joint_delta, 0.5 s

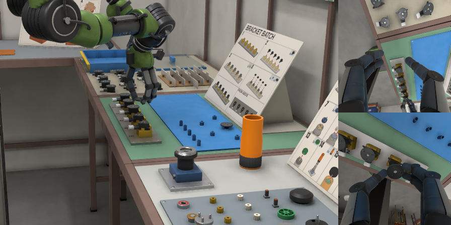R joints -33 -7 98 40 -89 91, 327 23 900, 1 0 -100, 52 -85 1, 30, tips 0 -24 145, 12 24 146, -12 23 146. L joints 48 -16 121 36 -87 117, 331 401 991, 0 0 -100, 95 -32 0, 46, tips 0 32 145, 12 -31 147, -12 -32 147. Torso joints 792. Base. Camera 13 -1514 1311, 24 93 -28, 97 -25 2

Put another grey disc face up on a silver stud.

R494501490502486482485t500507498i500494498m500493498 L500500500500500500501t500501500i500500500m500500500 B500500500
